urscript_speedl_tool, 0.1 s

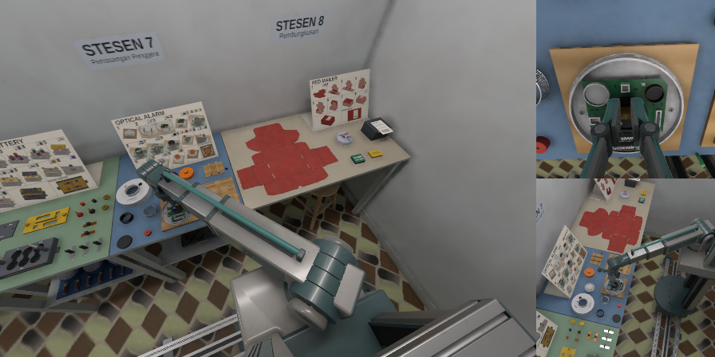R -426 779 433, 0 100 0, 94 0 35, 11. Base. Camera 830, 0 81 59, 100 0 0

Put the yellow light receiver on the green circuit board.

speedl(in_tool([0.000, 0.000, 0.000, 0.00, 0.00, 0.00]), a=5)
rq_move(199)
set_base([0.000, 0.000, 0.00])
